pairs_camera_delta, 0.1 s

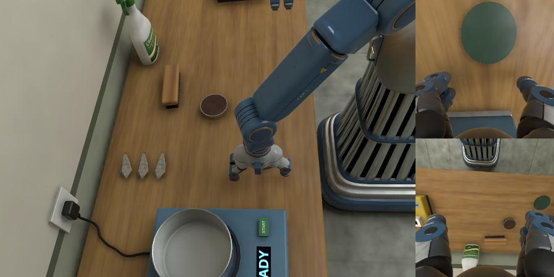R 176 -377 891, 17 52 84, -8 86 -51, 115, tips 0 -72 116, 15 70 117, -15 70 117. L 127 78 908, 16 52 84, 98 -1 -18, 98, tips 0 61 116, 15 -60 117, -15 -60 117. Camera 868, -17 -52 -84

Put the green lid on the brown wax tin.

R: position x=+0 y=+0 z=+0 | L: position x=+4 y=-16 z=+10 rotation rx=+0.0 ry=+0.0 rz=-0.1 grip=+1 thumb thumb_x=+0 thumb_y=+0 thumb_z=+0 index index_x=+0 index_y=+0 index_z=+0 middle middle_x=+0 middle_y=+0 middle_z=+0
